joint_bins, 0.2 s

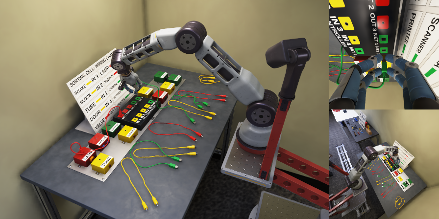R joints -5 44 76 -29 65 19, 974 -58 121, 1 -44 -90, 100 0 2, 5, tips 18 -10 147, 18 10 147, -18 12 147, -18 -13 147. Torso joints 345. Base. Camera 270 1028 930, 35 -72 -60, -91 -42 -2

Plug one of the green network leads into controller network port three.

128 129 128 128 127 129 9 128 128 128 128 128 128 128 127 128 128 129 128 128 128 128 128
